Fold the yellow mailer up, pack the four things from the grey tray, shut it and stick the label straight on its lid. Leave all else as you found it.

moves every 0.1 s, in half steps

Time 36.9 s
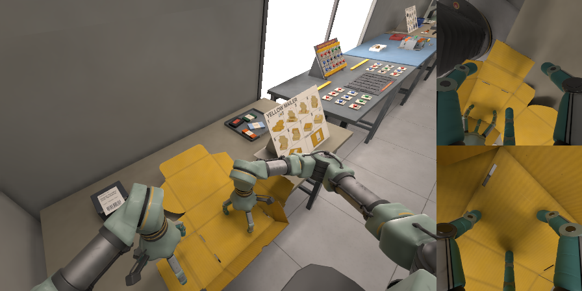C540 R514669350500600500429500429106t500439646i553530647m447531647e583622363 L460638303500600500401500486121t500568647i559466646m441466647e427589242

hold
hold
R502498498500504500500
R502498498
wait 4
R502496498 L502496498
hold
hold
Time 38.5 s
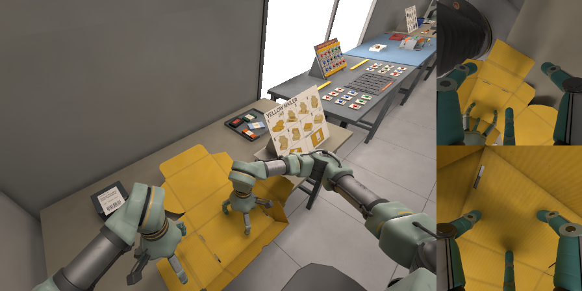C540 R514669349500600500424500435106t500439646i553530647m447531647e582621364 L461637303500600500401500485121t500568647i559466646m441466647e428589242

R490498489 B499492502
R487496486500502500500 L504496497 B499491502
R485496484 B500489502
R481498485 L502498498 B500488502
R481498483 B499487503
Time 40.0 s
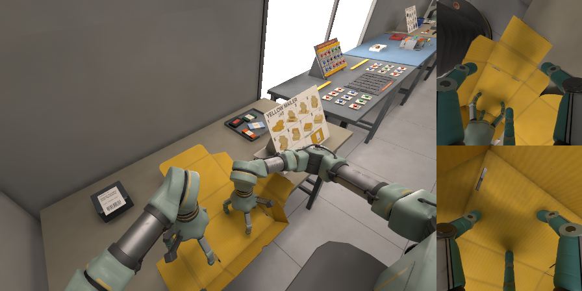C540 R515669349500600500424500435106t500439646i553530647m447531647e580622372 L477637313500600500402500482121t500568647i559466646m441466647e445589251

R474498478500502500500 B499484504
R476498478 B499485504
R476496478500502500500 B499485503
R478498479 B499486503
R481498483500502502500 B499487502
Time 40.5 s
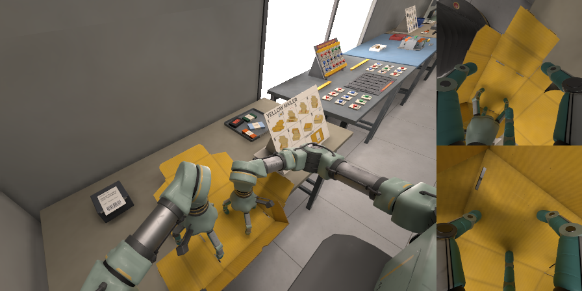C540 R514669349500600500424500435106t500439646i553530647m447531647e578622375 L483637316500600500402500481121t500568647i559466646m441466647e452589254

R483498485 B500489502
R483498485 B500490502
R484498487500502500500 B500491502
R488498488 B499493502
R492496489 B499495501
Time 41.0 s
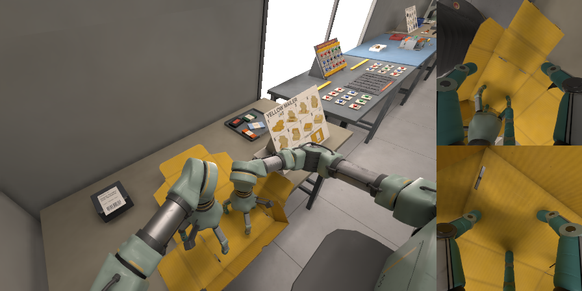C540 R514669349500600500423500436106t500439646i553530647m447531647e578622376 L486637319500600500402500480121t500568647i559466646m441466647e456589256

R494496491 B500496501
hold
hold
hold
hold
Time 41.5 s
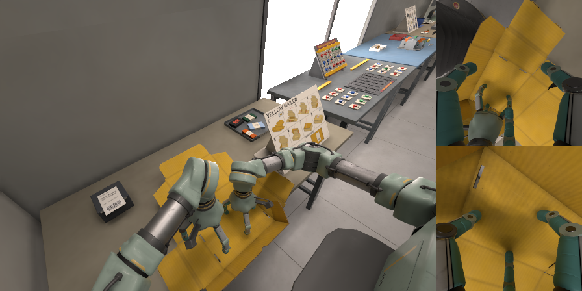C540 R514669349500600500423500436106t500439646i553530647m447531647e577622376 L486637319500600500402500480121t500568647i559466646m441466647e456589256

hold
hold
hold
R500506498500504500500 L487502496509492490500
R499516496500506500500e497508496 L472508490517484479500
R499522494e497508496 L457514485523478470500
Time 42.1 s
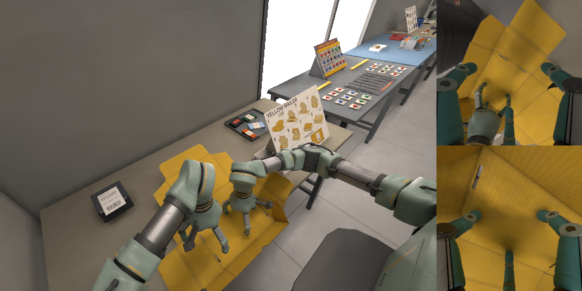C540 R514670349500600500423500437106t500439646i553530647m447531647e577623375 L485638319504600504403504477121t500568647i559466646m441466647e455591253

R499522496e500506498 L451516484525476467500
Re500506498 L451516484525474467500
R502520500i500503500 L451516486525474467500
R502520500i500504501 L449516486525474467500
Rm500502500 L449516486527474467500
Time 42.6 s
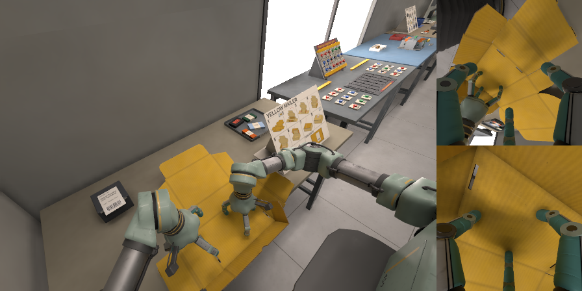C540 R513671348499600500422499438105t500439646i553528646m447529646e578622376 L476641316524594523412531464121t500568647i559466646m441466647e451605236

Ri500505502m499502501 L451516486527474467500
Rm499503501 L451516486527474467500
Rt500500501i500506501 L451518486525474467500
L451518486525474467500
Ri500507501 L452518490527476467500
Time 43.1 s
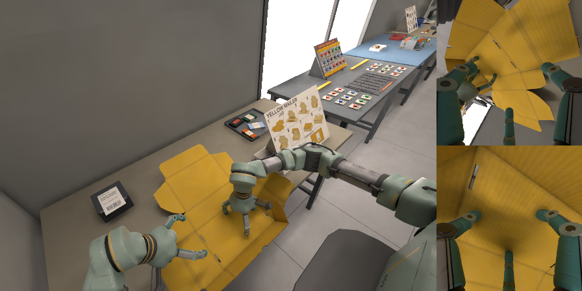C540 R513671348499600499422499438105t500439647i553528646m448530647e578622376 L466644314538581545429556458121t500568647i559466646m441466647e452616221

Rm499503501 L453516496527478467500
Ri500508501 L452514504529480469500
Rm498504500 L452514514531484468500
Ri501509500m498504500 L452514526534488470500
R502522498 L449514537536492472500
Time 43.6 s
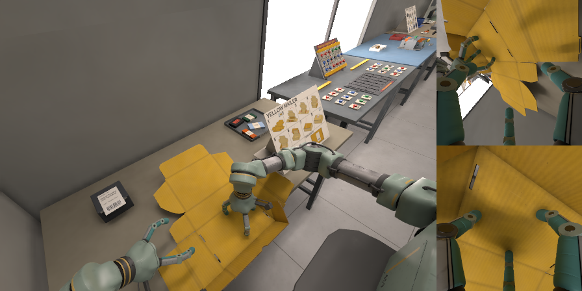C540 R513670348499600499422499438105t500439647i553529647m448530647e578622376 L457647315547560565449578464121t500568647i559466646m441466647e455625214

Ri501509500m498504500 L449514549538496473500
L451514557540498473500
L451516561540500473500
Ri500505501m497505500 L454520563540500475500
Rt500501500i499503501 L467530558531500481500
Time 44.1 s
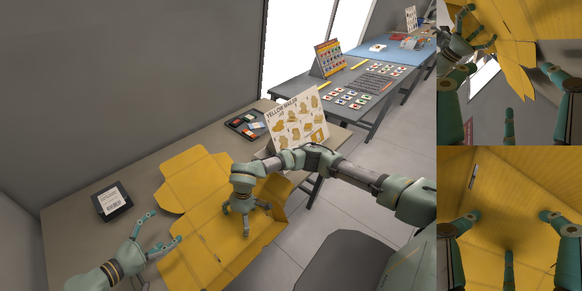C540 R513671348499600500422499438107t500438647i554534646m448530647e577622376 L447649326555531578466593487121t500568647i559466646m441466647e457636225

L484540551522500488500
Ri499502501m497505500 L496534535
Rt500501500 L501520520
Ri499501501
hold
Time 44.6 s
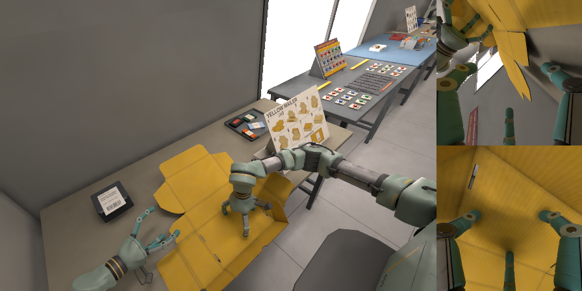C540 R513671348500600499422499438109t500438647i554533647m446532646e577622376 L444655333556521580471596496121t500568647i559466646m441466647e459640235

Rt500502500i499499501m500500501
Rt500505501i495495501m506495501
Rt500509501i490492501m511492501
Rt500512500i487491500m514491500
L503496504
Rt500510500i488493500m511494500
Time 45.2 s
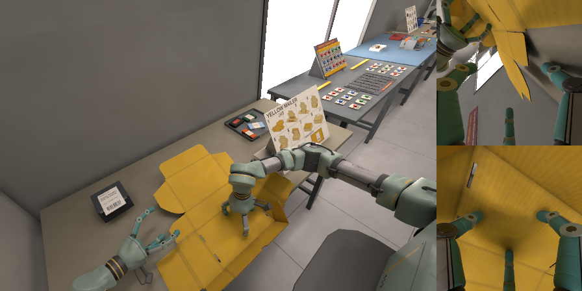C540 R513671348500600500422499438099t500442646i551530646m451528646e577622376 L444655333556521580471596496121t500568647i559466646m441466647e459640235

Rt500504501i492495501m505497501
Rt500502501i496497501m502499501
Rt500500501i498498501m500500501
Rt500499500i499499501m499501501
Rt500498500i500500501m498501501
Ri501500501m497502501 L522498512
Rt500497500 L557496535
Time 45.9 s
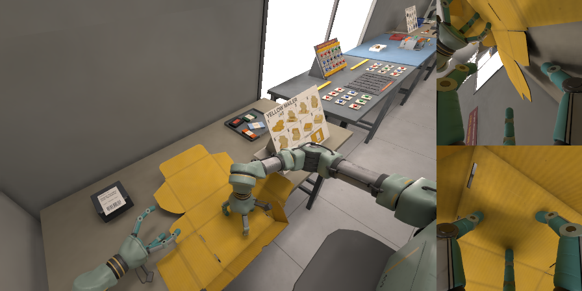C540 R513671348499600500422499438097t500443647i550529646m452528646e577622376 L445655334556521580471595496121t500568647i559466646m441466647e459640235

Rm496502500 L582484543
Ri501501501 L584460531
L577438513
Ri502501501 L576424506
L581430513
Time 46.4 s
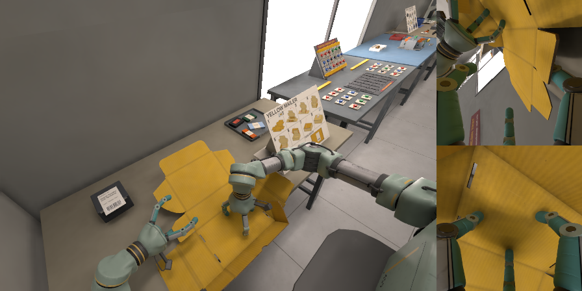C540 R513671348500600500422500438098t500443647i550529646m452528646e577622376 L461646339556521580470595495122t500570646i559466646m441466647e460642231

L584446529
L580468541502500498500
L571490549
L554500542t500497500
L533504529t500497500
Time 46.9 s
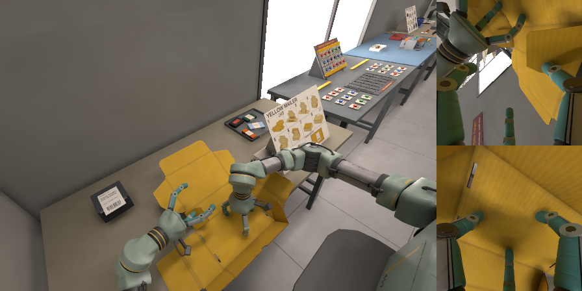C540 R513671348500600500422499438098t500443647i550529646m452528646e577622376 L474641346556521580471596496121t500569646i559466646m441466647e461643233

L496504501t500497500
L452508469
L427514439
L423518418499502496500t500501500
L449518399501504494500e501504431
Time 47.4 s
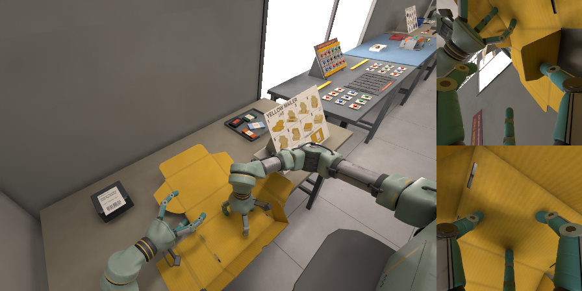C540 R513671348500600500422499438098t500443647i550529646m452528646e577622376 L466644340556520580472596496119t500567646i559466646m441466647e460643229

L477518384502506489500t500502500
L501518372502508488500
L514520368502510486500
L520520367502510486500
L527518368501510484500
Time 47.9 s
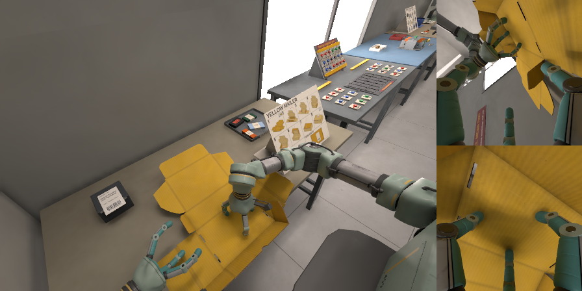C540 R513671348500600500422499438098t500443647i550529646m452528646e577622376 L465648313562513577480598499121t500568646i559466646m441466647e463644209

L534516375499508484500
L547516381497506484500
L558516389496504487500
L572514397492502487500
L581514424492502489500
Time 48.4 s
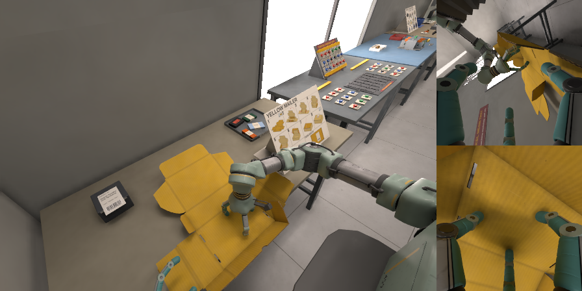C540 R513671348500600500422499438098t500443647i550529646m452528646e577622376 L475652289565509575490599496121t500568646i559466646m441466647e469639186

L587514465492502491500
L579508509495502493500
L557494547
L528472570
L504452583
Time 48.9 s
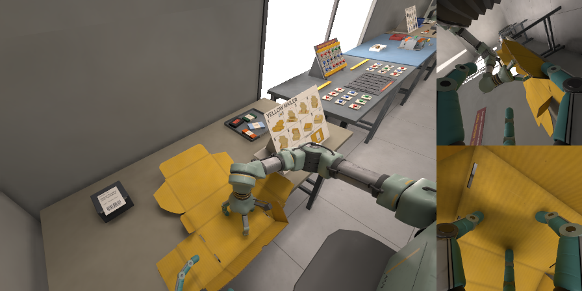C540 R513671348500600500422499438098t500443647i550529646m452528646e577622376 L487651293566509575494600494121t500569646i559466646m441466647e471638182

L500442587
L513444589e475526579
L533456586e482530576
L551470577
L559486561t500497501
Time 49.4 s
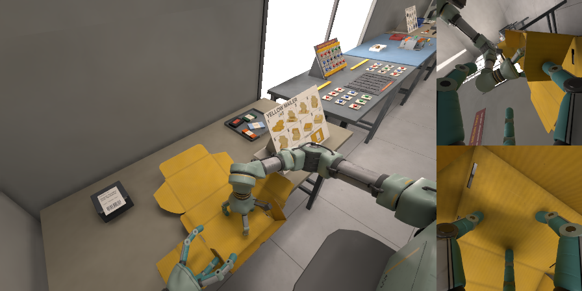C540 R513671348500600500422499438098t500443647i550529646m452528646e577622376 L491643310566509574494600493122t500570646i559466646m441466647e466643197

L563498548
L554504533t500497501
hold
L503502495
L465504463
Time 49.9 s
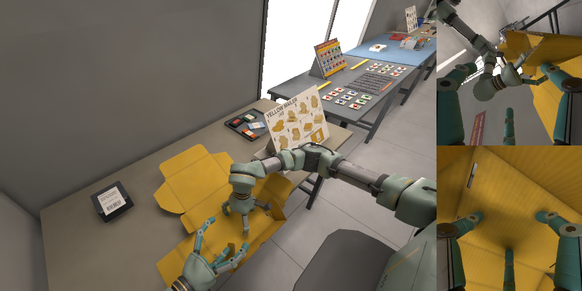C540 R513671348500600500422499438098t500443647i550529646m452528646e577622376 L498643314566509574494600494120t500567647i559466646m441466647e466646202

L437508438
L420508422t500501500
L430506431
L454502455t500501499
Lt500501499
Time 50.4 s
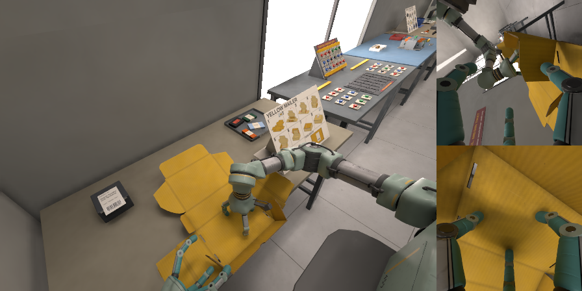C540 R513671348500600500422499438098t500443647i550529646m452528646e577622376 L486645302566509575494600494120t500568647i559466646m441466647e467641191

hold
hold
L502498502
L497500496
L467504475
L431510449
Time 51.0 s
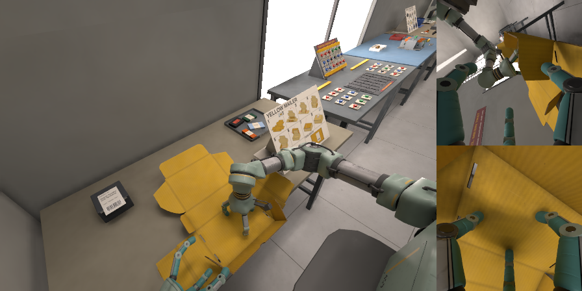C540 R513671348500600500422499438098t500443647i550529646m452528646e577622376 L484645301566509574494600494121t500568646i559466646m441466647e468640190

L401516429500502500500
L389518419
L389520419
L396522422
L419540439500502500500
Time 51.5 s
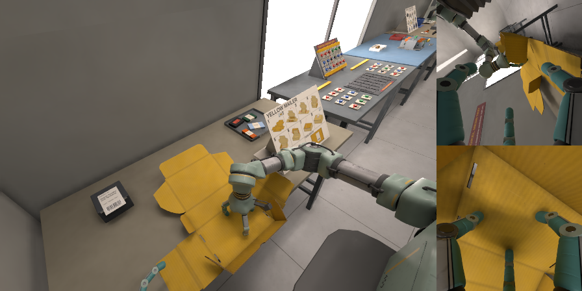C540 R513671348500600500422499438098t500443647i550529646m452528646e577622376 L463649285567509574494600494121t500568646i559466646m441466647e467635187

L449556460
L484562489
L514556512
L540536532
L554512542
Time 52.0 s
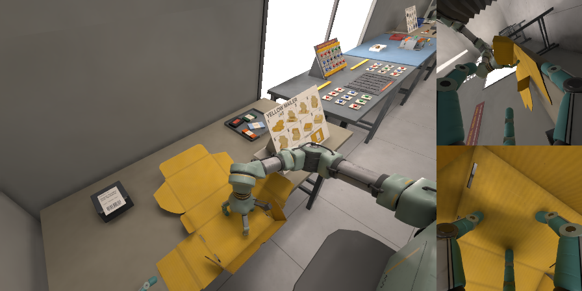C540 R513671348500600500422499438098t500443647i550529646m452528646e577622376 L459660282567508573494600494121t500568646i559466646m441466647e467639190

L547470541500502500500e505512503
L533432537502504500500e495498507
L524412545505510495500
L524412557507514493500
L533426576505518493500
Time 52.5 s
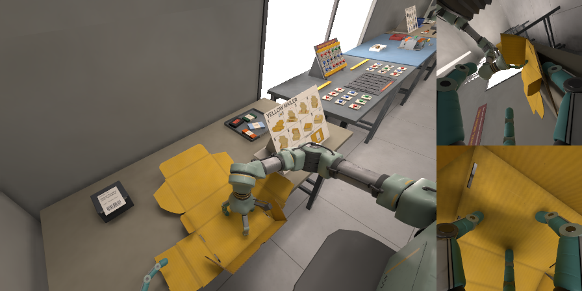C540 R513671348500600500422499438098t500443647i550529646m452528646e577622376 L466649291571506571496600496121t500569646i559466646m441466647e466640193

L541442588503520495500t500499501
L551458597504518497500
L555468600505514495500t500498501
L559478600
L565484599
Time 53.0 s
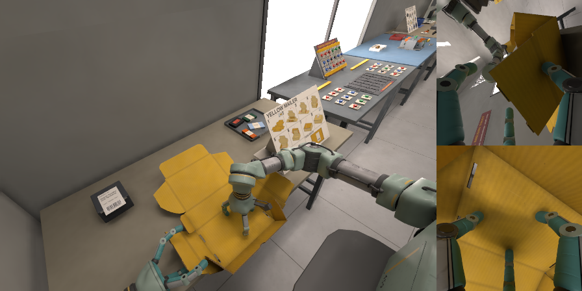C540 R513671348500600500422499438098t500443647i550529646m452528646e577622376 L475641309578502562499600499121t500569647i559466646m441466647e463645211

L574492589498500502500
L580500578495500507500t500498500
L576508566494500511500
L568514554493500509500
L549512538t500498501
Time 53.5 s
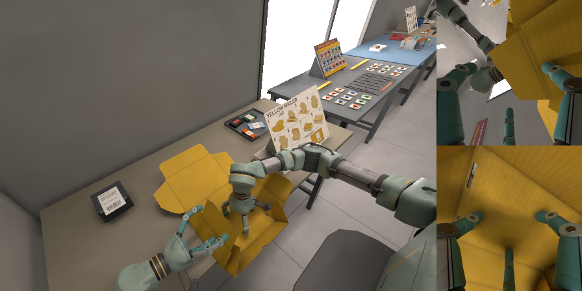C540 R513671348500600500422499438098t500443647i550529646m452528646e577622376 L487641323578507562495600496121t500569646i559466646m441466647e463648222

L525508516t500498501
L481506483503500495500
L439506449507500491500
L404506423510500488500t500503500
L392502415510500488500t500504500
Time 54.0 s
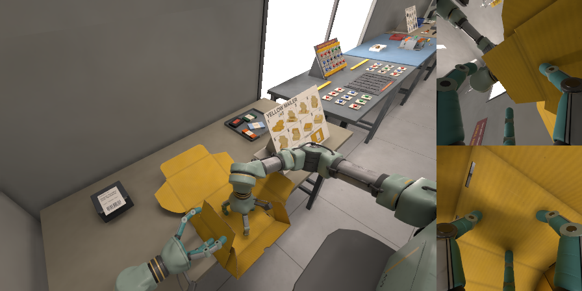C540 R513671348500600500422499438103t500440646i552529646m449529646e577622376 L484643320578506562496600496119t500566647i559466646m441466647e463647219

L420500434509500490500
L455498463t500502499
Lt500500499
hold
hold
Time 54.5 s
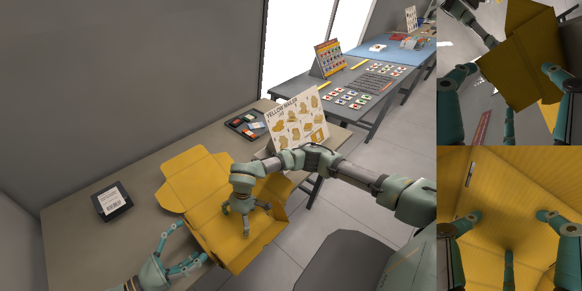C540 R513671348500600500422499438103t500440646i552529646m449529646e577622376 L473643312579500562500600500121t500569647i559466646m440466647e462645215

hold
R506482499e497472505 L506496509502500502500t500502500i502499500m498499500
R506446497t500503500i498500501m502500501e495444509 L509492519503500504500t500504500i504498500m497498500
R507418495502494500500t500508500i491496501m509495501 L515490528505500505500m497498500
R508406488502484502500t500515499i482490499m518490499 L517488530505498505500t500503500i503499500m497498500
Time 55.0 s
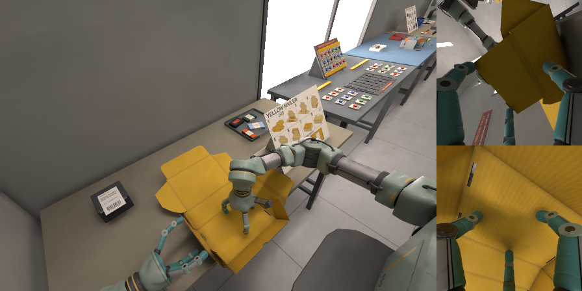C540 R513665348500600500422500437098t500443647i550529647m451528647e577616377 L473642314579500562499600502127t500572646i562464646m438464647e462645216

R513426480504472499500t500524498i470483495m530483495 L519488527507498505500t500503500i503499500m497498500
R516448473506462499500t500499500i499500500m500501500 L516488526507498505500
R517466469508454499500t500496501i507504501m493504501 L512490520
R519474468508450499500t500496501i509505502m491505502 L508494513
R519478466508450499500t500499500i504502500m496502500
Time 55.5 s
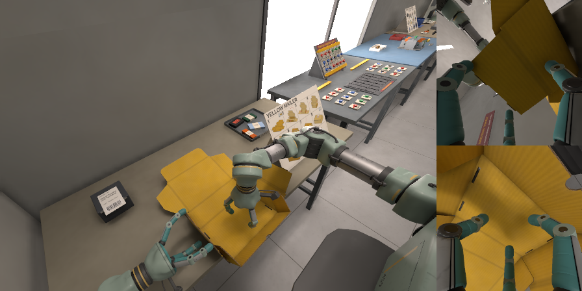C540 R516655344500600504440503420077t500452647i540523647m460523647e575605377 L476641319578500563496600505134t500575646i565463646m435463647e462646220

R520478464508450499500t500503500i499499500m501499500
R520478464508448499500t500503499i495497499m505497499
R521478466508448499500t500503500i497498500m503498500
R521478466508448499500t500506499i493496499m507496499
R521480466508450499500t500515498i483490496m517490496
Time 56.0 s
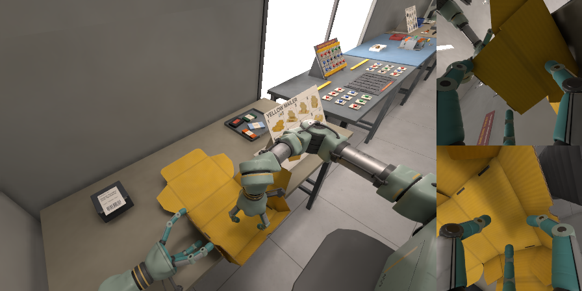C540 R519651337499600509472509404068t500457646i536521646m464521646e574599376 L476641319578500563496600505134t500575646i565463646m435463647e463647220

R521480466508448501500t500501500i499499500m501500500
R520482464508448501500t500509499i489494498m510494498
R524486460508448499500t500498501i505503502m495503502
R525492457508450499500t500502501i501500501m499500501
R527498453508450499500t500500501i500500501m500500501
